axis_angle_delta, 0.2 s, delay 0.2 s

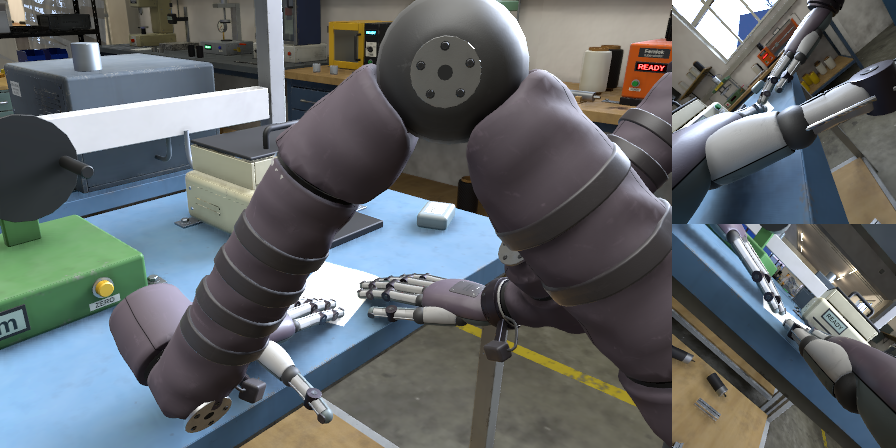R 480 197 819, 38 8 -92, 82 42 38, 33, tips 61 118 83, 27 161 108, 4 172 114, -18 161 111, -41 136 96. L 491 407 823, 24 -24 -94, -45 83 -33, 114, tips 138 6 31, 26 -162 106, 3 -174 112, -18 -162 110, -41 -135 98. Camera -102 598 1300, 85 -38 -37, -41 -91 0

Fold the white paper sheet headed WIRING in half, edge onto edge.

right position: -0.2 -0.2 -0.5; rotation: -0.50 0.87 -0.05 1.7; gripper: 1.7; thumb: 0.0 0.0 0.0; index: 0.1 -0.7 0.7; middle: -0.1 -0.5 0.6; ring: 0.0 0.0 0.0; little: 0.0 0.0 0.1
left position: -0.1 0.1 -0.3; rotation: 0.84 0.54 -0.08 1.5; thumb: 0.0 0.0 0.0; index: 0.0 0.3 0.4; middle: 0.0 0.3 0.4; ring: 0.0 0.1 0.1; little: -0.1 -0.1 -0.2
